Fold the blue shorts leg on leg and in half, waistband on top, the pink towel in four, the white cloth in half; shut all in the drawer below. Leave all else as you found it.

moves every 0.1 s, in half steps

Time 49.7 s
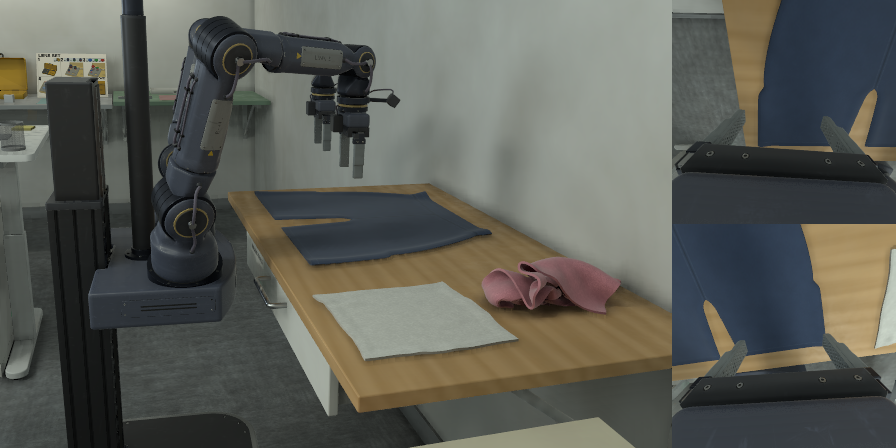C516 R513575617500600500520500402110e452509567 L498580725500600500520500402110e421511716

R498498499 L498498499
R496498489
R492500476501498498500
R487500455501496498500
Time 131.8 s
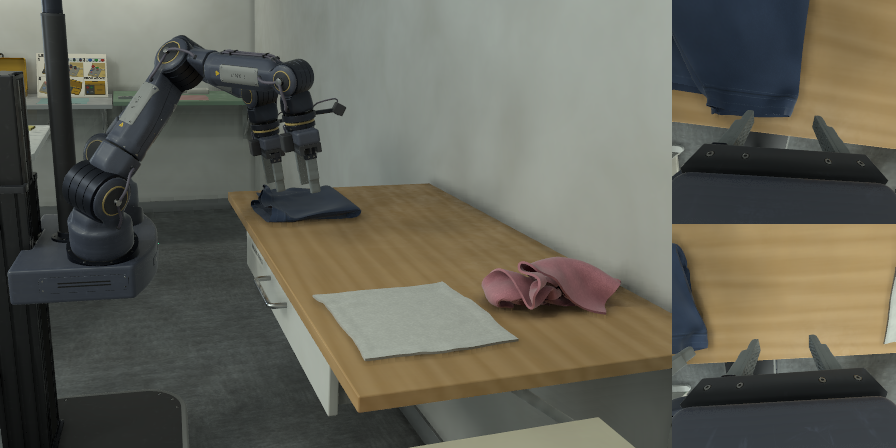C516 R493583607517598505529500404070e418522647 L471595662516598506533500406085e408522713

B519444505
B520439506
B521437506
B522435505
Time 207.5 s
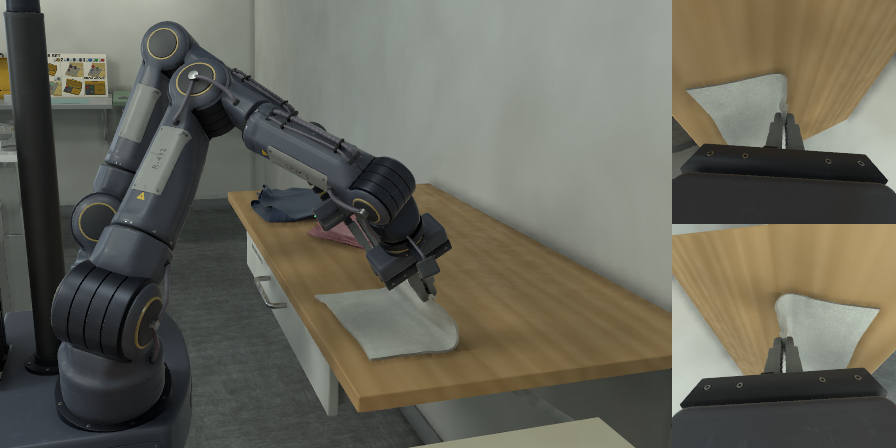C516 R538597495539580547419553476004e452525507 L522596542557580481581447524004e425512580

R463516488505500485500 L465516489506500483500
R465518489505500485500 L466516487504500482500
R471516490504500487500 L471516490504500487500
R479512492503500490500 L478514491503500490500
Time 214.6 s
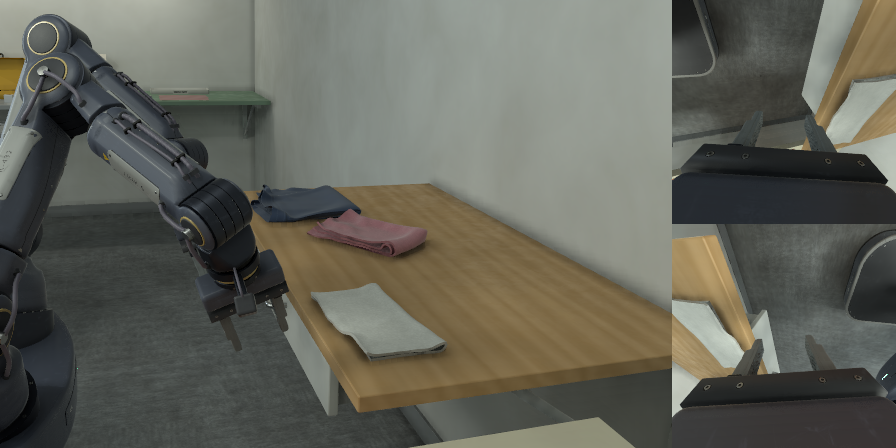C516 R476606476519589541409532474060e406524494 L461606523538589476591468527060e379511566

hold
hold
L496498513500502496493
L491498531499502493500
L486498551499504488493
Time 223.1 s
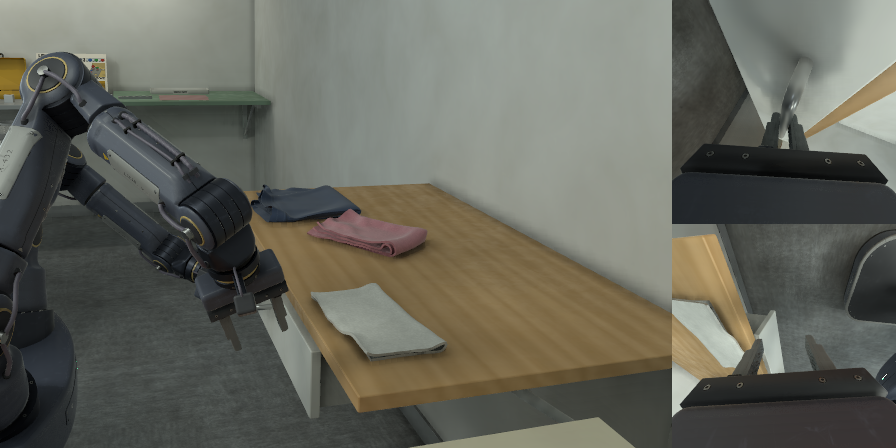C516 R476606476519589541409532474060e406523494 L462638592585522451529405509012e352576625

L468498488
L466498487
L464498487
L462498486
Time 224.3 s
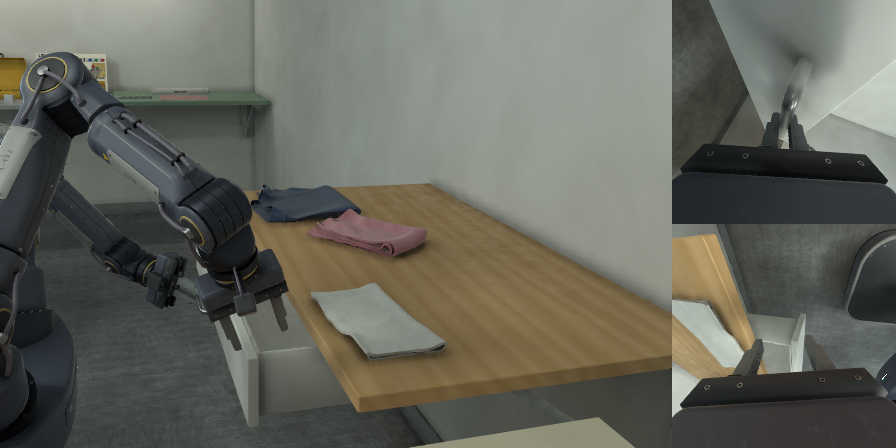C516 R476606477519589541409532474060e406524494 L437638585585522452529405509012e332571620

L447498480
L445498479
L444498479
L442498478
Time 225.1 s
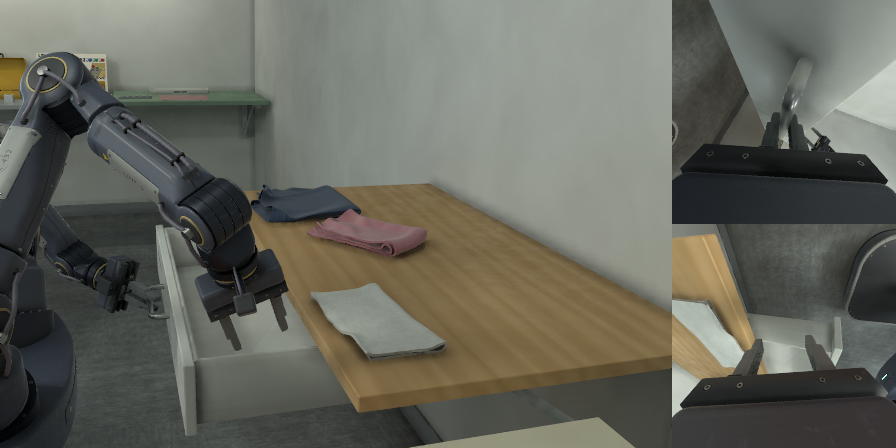C516 R476606476519589541409532474060e406524494 L413638578585522452529405509012e317564611

L463498484
L473498487
L487498491
L495498493
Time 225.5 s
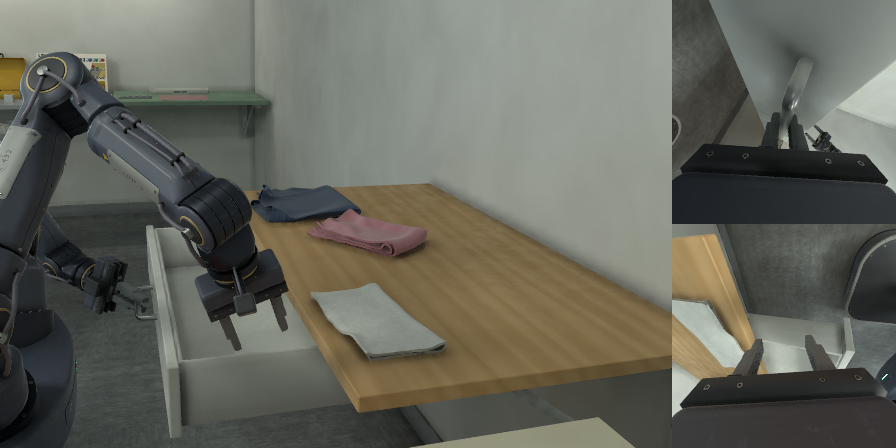C516 R476606477519589541409532474060e406524494 L409638577585522452529405509012e314561609

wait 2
L495498493
L491498491
L485498490
L481498488
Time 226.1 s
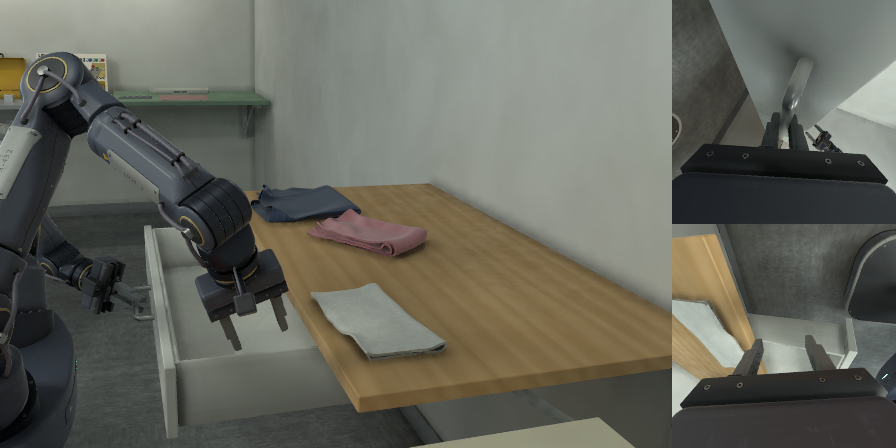C516 R476606477519589541409532474060e406524494 L407638576585522452529405509012e313561608

L478498487
L475498487
L475498487
L475498487
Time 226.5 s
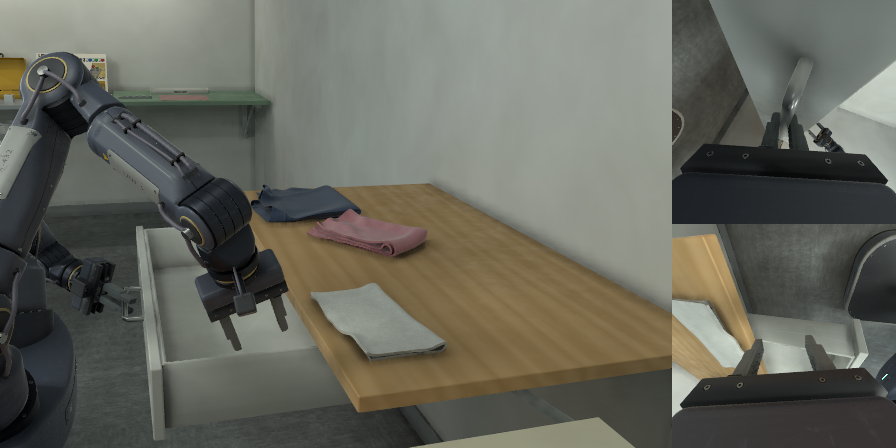C516 R476606476519589541409532474060e406524494 L402638575585522452529405509012e311559606

L473498487
L473498487
L476498486
L476498486e504488496
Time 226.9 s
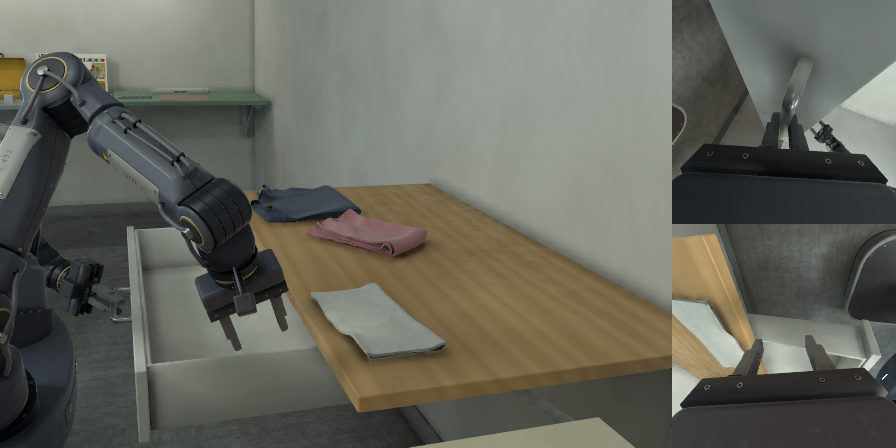C516 R476606477519589541409532474060e406524494 L397638574585522452529405509012e309557603

L478498487e509486500
L479498487e511488501
L483498489e510490503
L489498490e512494504
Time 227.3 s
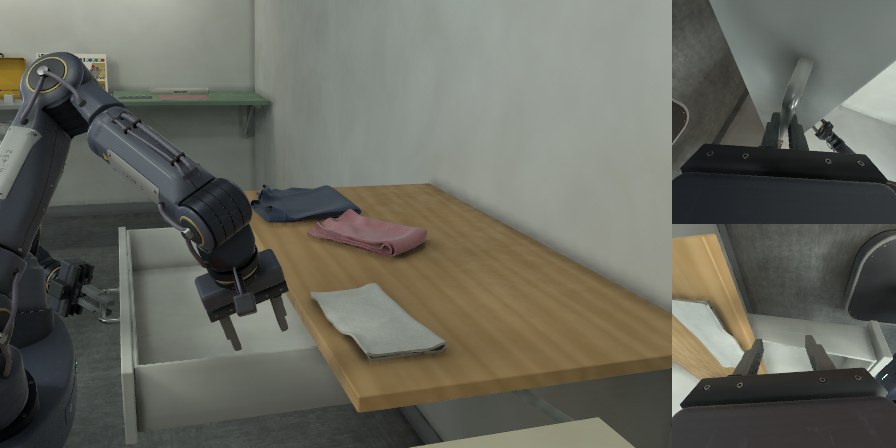C516 R476606476519589541409532474060e406524494 L392638572585522452529405509012e310554603

hold
hold
hold
L497498492
L495498493
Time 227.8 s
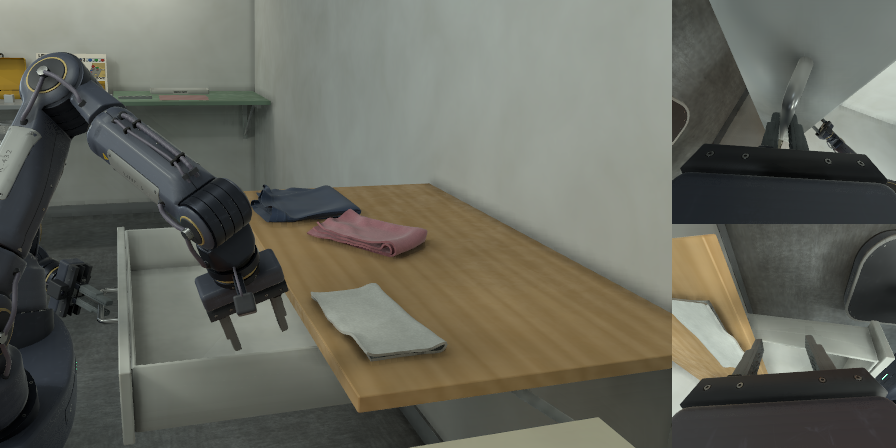C516 R476606477519589541409532474060e406524494 L391638572585522452529405509012e311553603

L491498491
L489498490e509494504
L486498488e515492505
L486498488e512492504
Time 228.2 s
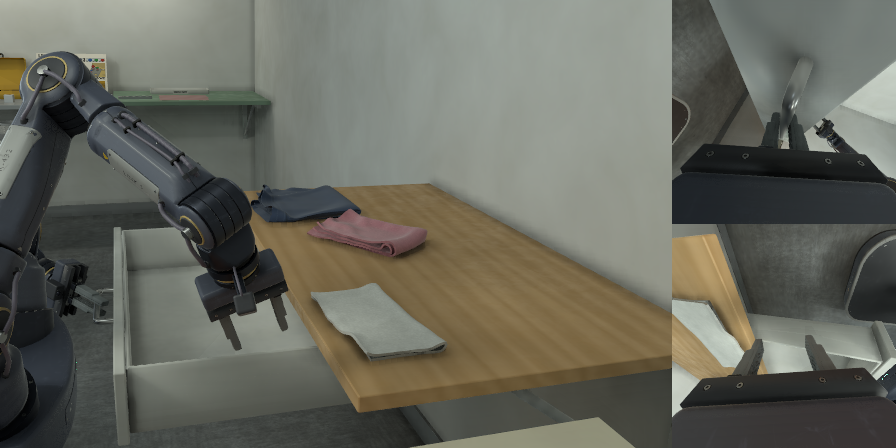C516 R476606477519589541409532474060e406523494 L389638571585522452529405509012e312552603

L484498487
L484498487
L484498487
L486498488e508496502
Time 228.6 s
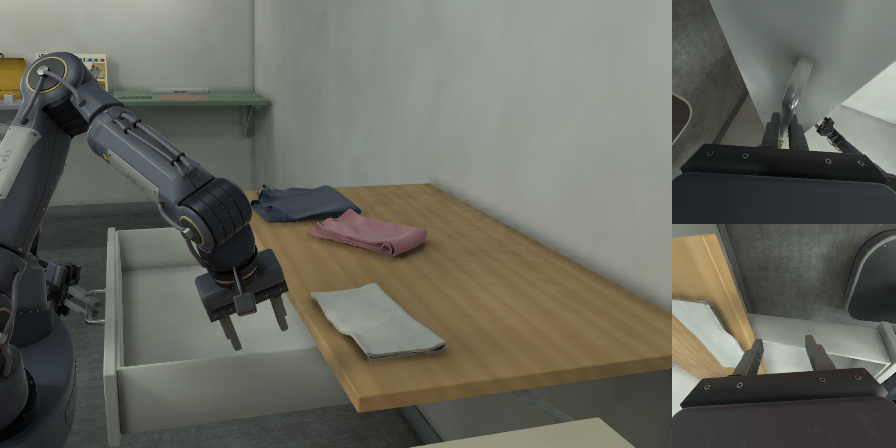C516 R476606477519589541409532474060e406524494 L386638570585522452529405509012e312551602

L486498488e514494507
L486498488e511496505
L484498487
L478498487
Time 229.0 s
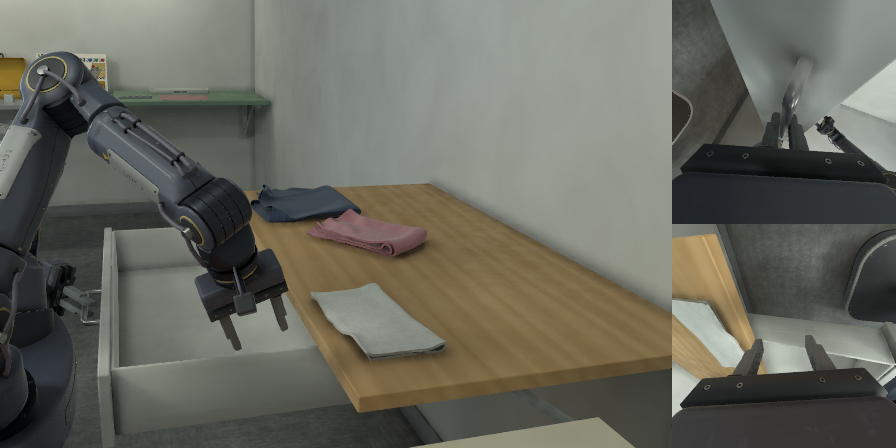C516 R476606477519589541409532474060e406523494 L384638570585522452529405509012e314550603

L475500487
L474502489e508496502
L478504491e513498506
L480504495e509498504
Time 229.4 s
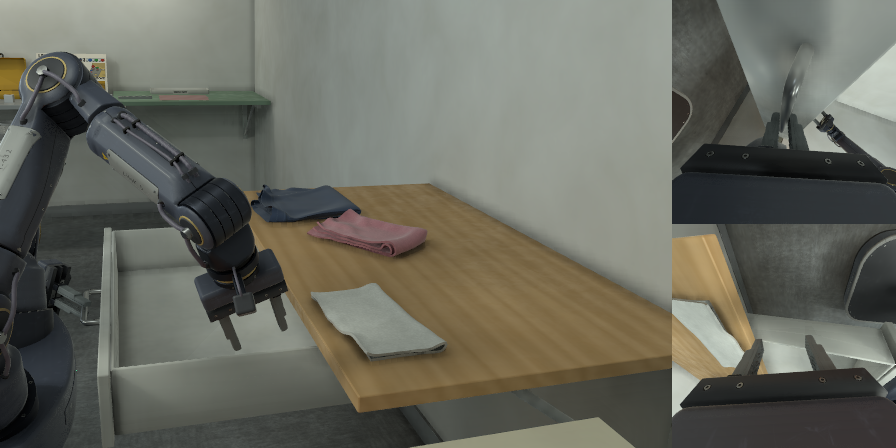C516 R476606476519589541409532474060e406524494 L382637568585521452529405509012e315549604

hold
hold
hold
R499500497500500500495 L484506496500502504540
L484506496500502504540
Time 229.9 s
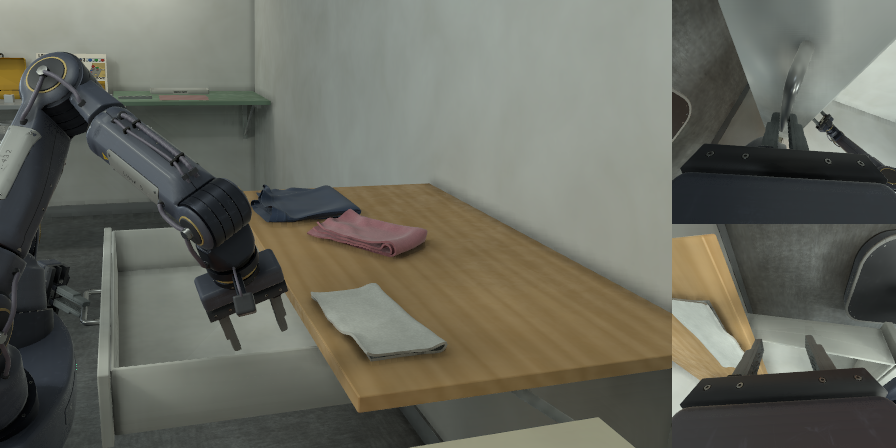C516 R476606476519589541409532473060e406524494 L381637568585521452528404509013e316549604

L484506496500504504540
L490502497499502502536
hold
hold
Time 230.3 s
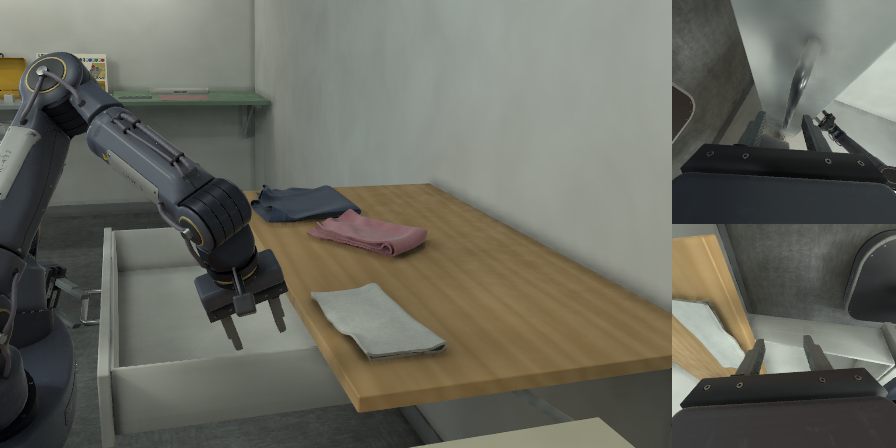C516 R476606476519589541409532474055e406524494 L380638568584522451530405509052e315549604

hold
hold
hold
hold
Le513500506
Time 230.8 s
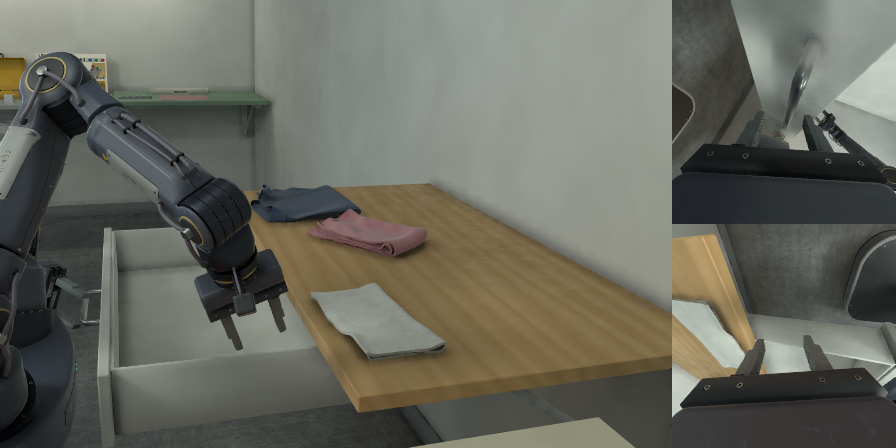C516 R476606476519589541409532473055e406524494 L380638568584522451530405509055e316549604

Le530498517
Le542498523
Le548498524
Le549500522
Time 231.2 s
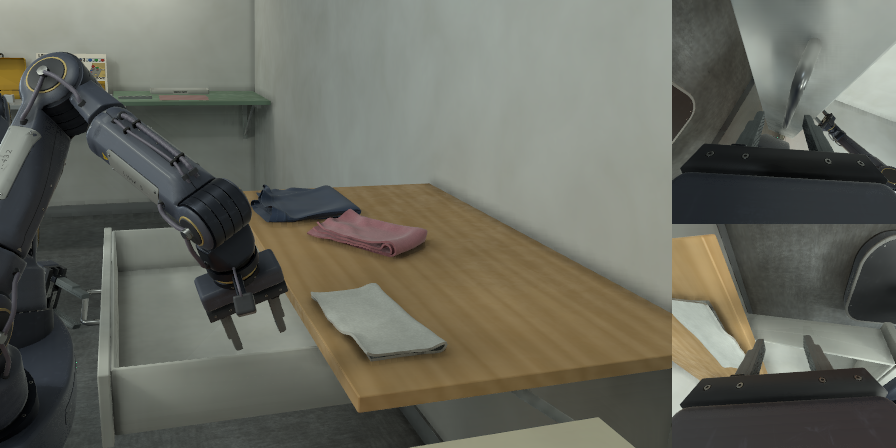C516 R476606476519589541409532474055e406524494 L380638568584522451530405509055e324548608

Le549502522
L496498500e537502516
L490498502e515500505
L479496505
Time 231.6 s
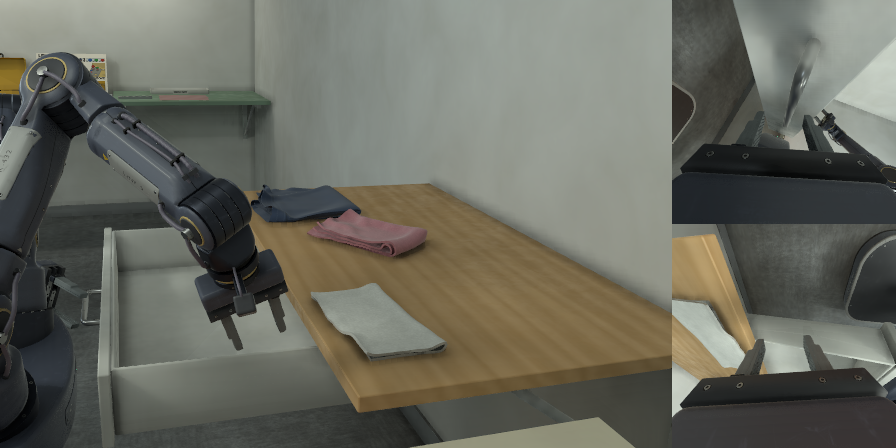C516 R476606476519589541409532474055e406524494 L378638569584522451530405509055e331549611

R499498497 L472494511
L470494512
L470492514
L479486516
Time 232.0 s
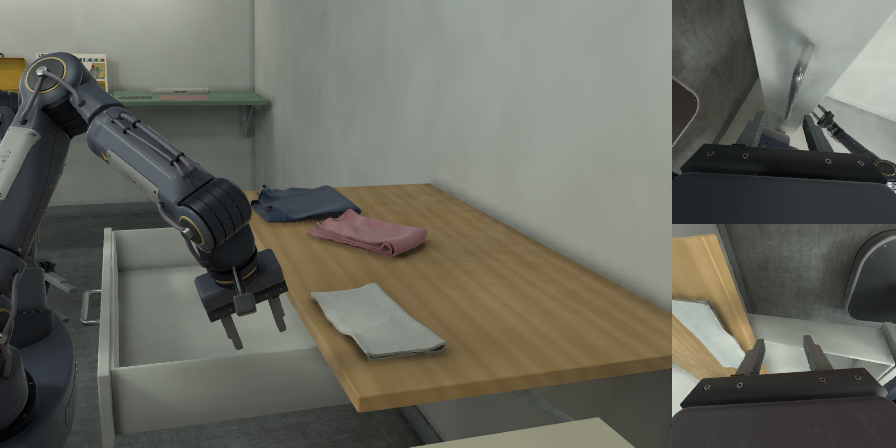C516 R476606476519589541409532474055e406524494 L372637572584522451530405509055e330547610

L490478515500500504500
L499460515501498512500
L505440516500496513500
L510422516499496515500
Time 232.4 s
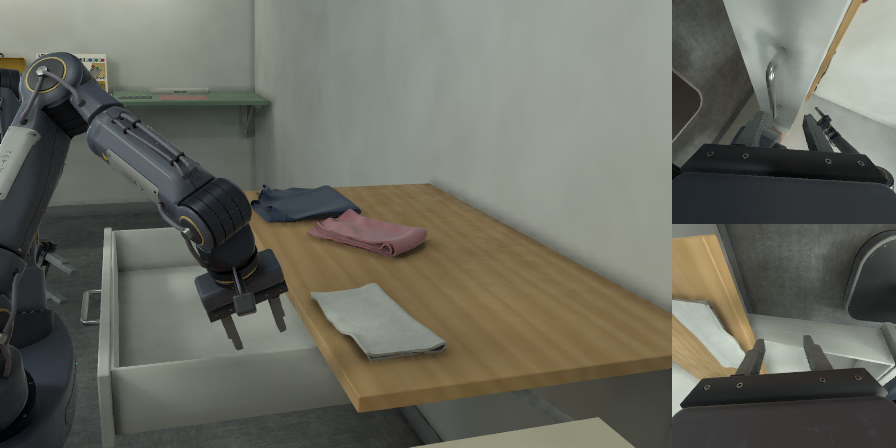C516 R476606476519589541409532474055e406524494 L372627576583529453538408510055e334535603

L514412516499498515500
L520408514501498516500
L521418511499498515500
L523438507499496515500
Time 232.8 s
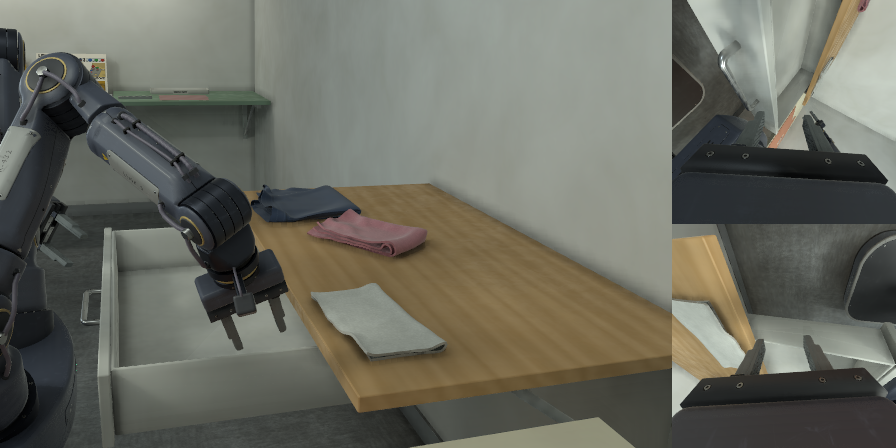C516 R476606476519589541409532474055e406524494 L376609579579540454549413510055e345515582

R501498498497500501500 L527458504499496515500
R504498500 L537472498500496518500
R509496500495502502500 L549478491499496520500
R513496500495502502500 L561482481499496520500
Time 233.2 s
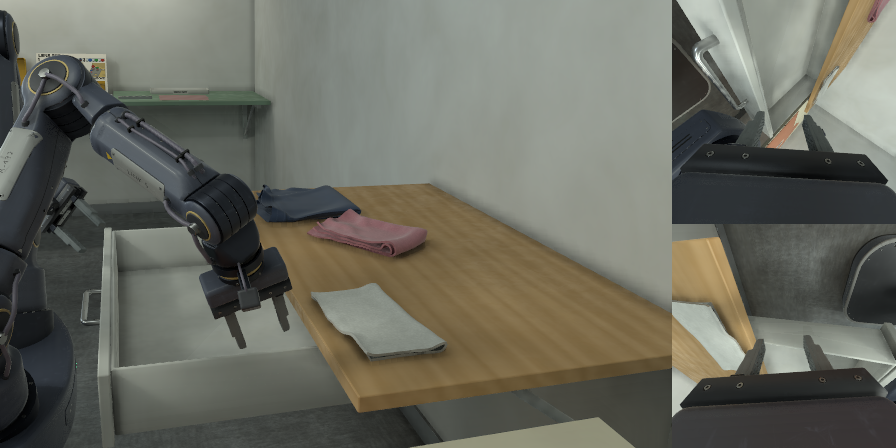C516 R478606477519591538408530473055e406525495 L386603579574550456561422512055e349508565

R517494502495502502500 L571484475499496520500
R522492504495502502500 L580486469501496521500
R524492505495502502500 L587486465501494521500
R526492506495500502500 L593488461501494521500
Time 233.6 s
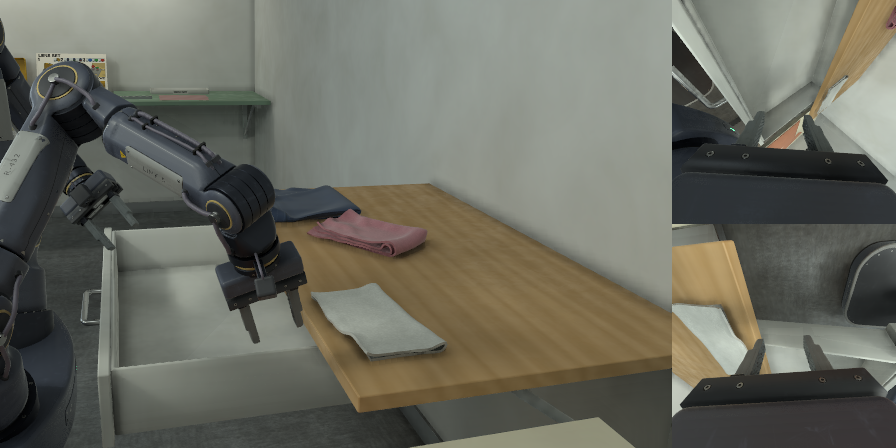C516 R483604478518592534408528473055e408527497 L404600572566562458572432515055e348505550

R528492507496500500500 L597490459499496520500e489498477
R532492507494502499500 L598492460499496520500
R532492507493502501500e519518512 L598496460501496521500
R530494508495502502500e521520511 L597496459501496521500
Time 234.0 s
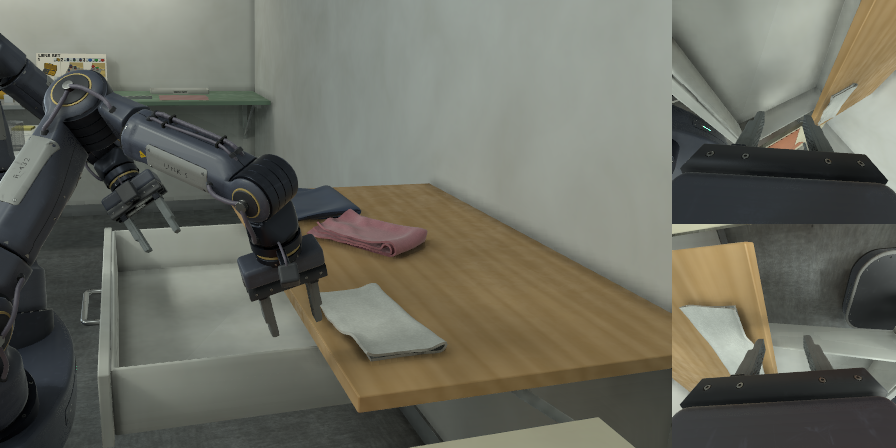C516 R490603480517594529407525473055e412530499 L425600563556572460582445516055e346505550

R528496507495502502500 L591498461499494520500
R528496507495502502500 L588500463500494518500
R528498507495500502500 L584498466501496516500
R528500507494500504500 L586498467499496515500e547550633
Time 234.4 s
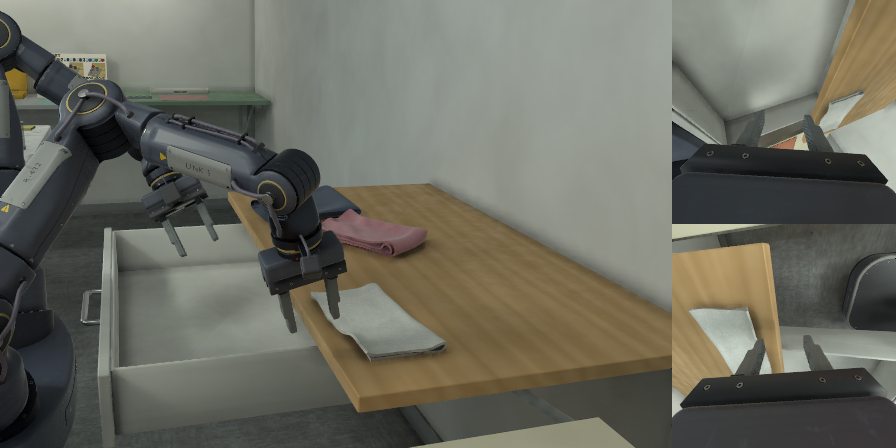C516 R496603482516596525407522472055e416533500 L444600556547579461588457519055e349510571

R530500508492502503500 L590500467498496513500
R530500508492502503500 L589504466500496513500
R530500508494500504500 L589506466501496516500
R531502509494500504500 L589506464501496516500
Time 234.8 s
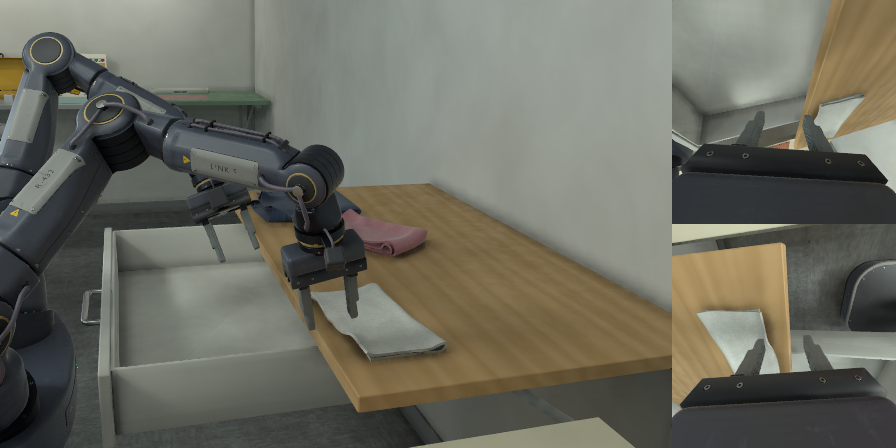C516 R503603484513597519406518472055e422537500 L463601549538584462592468521055e368519588

R533502510494502504500 L587506465501496516500
R531502509494502504500e530528502 L580508466499496515500
R530502508494500504500 L577508467499496515500
R528502507492500503500 L572508469501496516500
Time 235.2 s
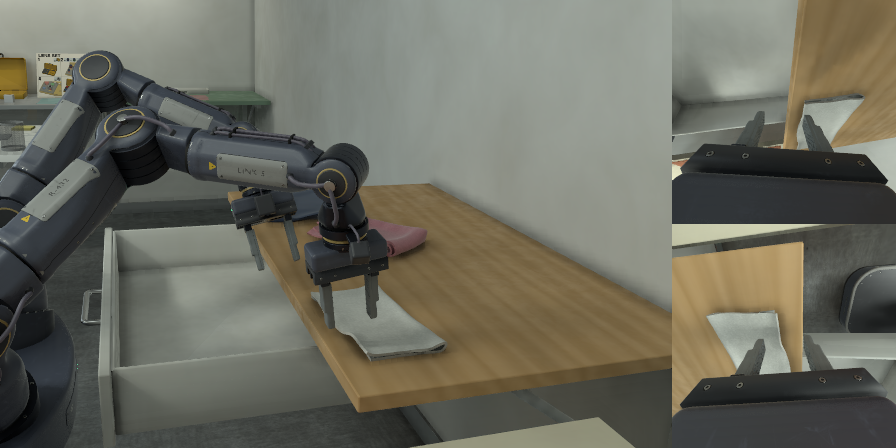C516 R510604486510599514405514472055e428542500 L481603542528588462595480524055e391527588

R526504506492502503500 L564508470501496516500
R521504506494502504500 L555508471499496515500
R520504505494500504500 L548508475499496515500
R516506504494500504500 L538510479501498512500
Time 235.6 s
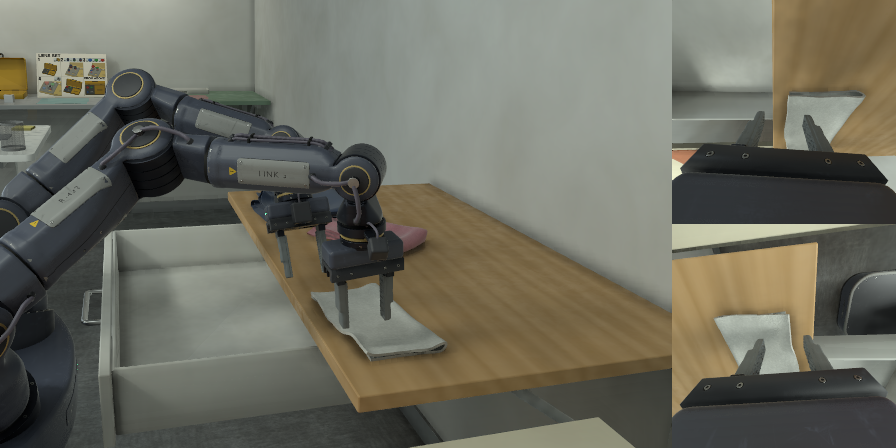C516 R515605488507599508405509472055e433546499 L493605536518591463596492527055e407535581

R514508503 L530516479
R512512504 L524518483
R510514503 L518520487
R506514501 L512518490
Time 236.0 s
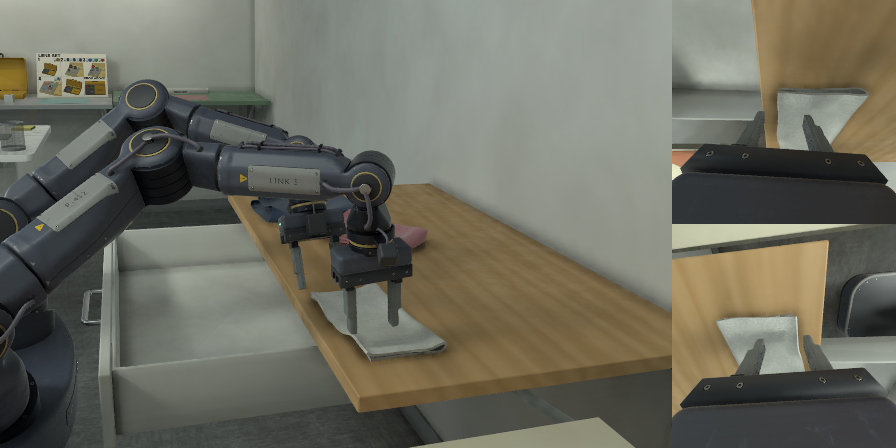C516 R518608488507600507404508472055e436549498 L498609533517591463596493526055e414539578

R503510499 L506514492
R500506500 L503508495
hold
R498498499
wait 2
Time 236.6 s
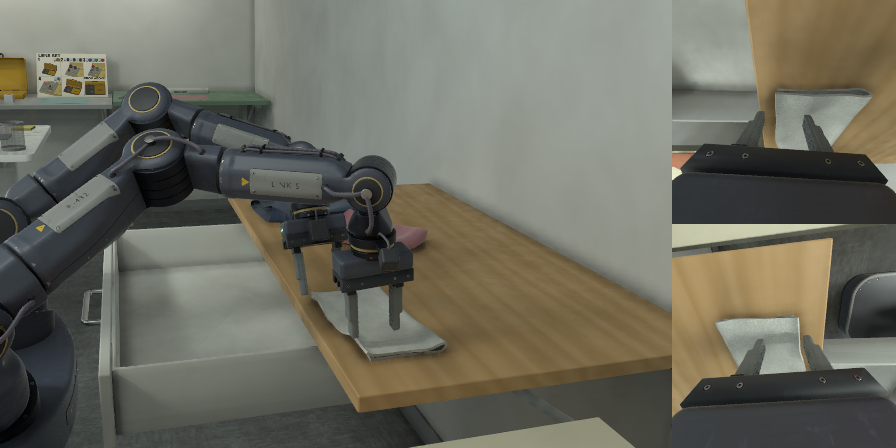C516 R518609489507600507404509472055e437550498 L499611532517591463596493526055e416540577

hold
R496500498 L500498500
R496504498 L501500503
R496508498 L502500505500498500500
R496510498 L504502506
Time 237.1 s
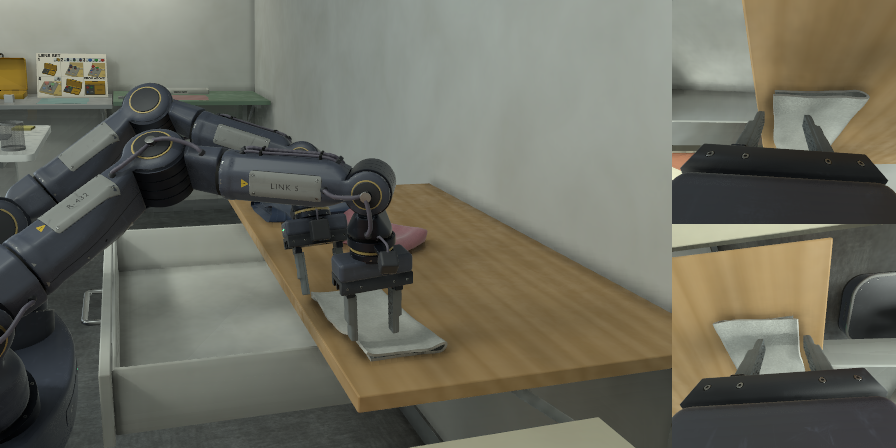C516 R518611488507600507404509472055e437550499 L500611533517591463596493527055e416541577

R494512499 L503504504499498497500
R496514500e501512507 L503506504
R496516498e504514506 L501506503
R499516497e504512504 L499510502
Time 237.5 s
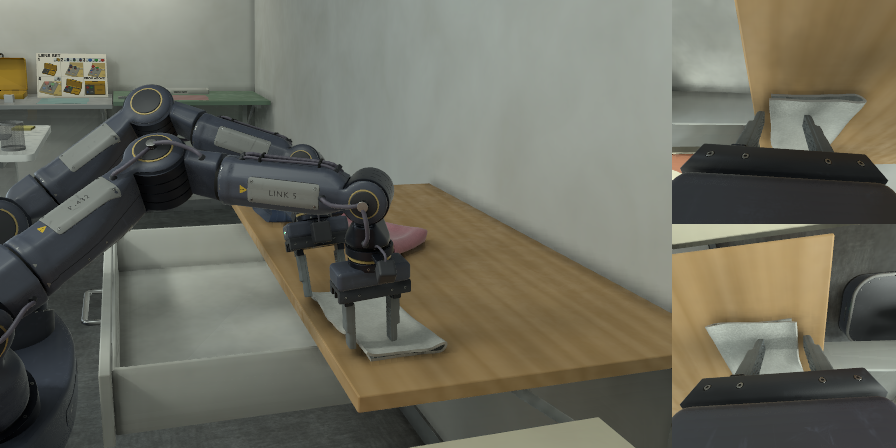C516 R517614488507600507404509472055e436551500 L501613534519591463596492528055e416541578

R498514499 L496512498
R498512499 L496514498
R498508499 L498512499
R498506499 L498508499
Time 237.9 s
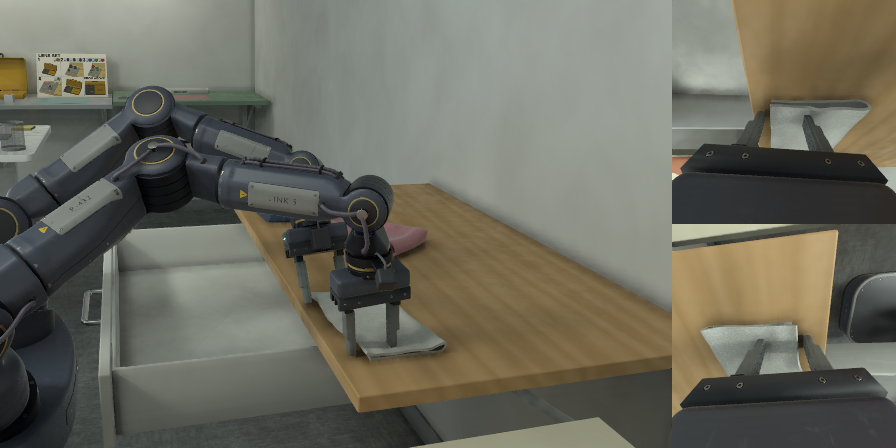C516 R517616488507599507404509472055e437552501 L500615534519591463596492528055e417542578

hold
hold
R500502500500500500497 L500502500500500500497
R502502501500500500496 L502502501500500500496
L502502501
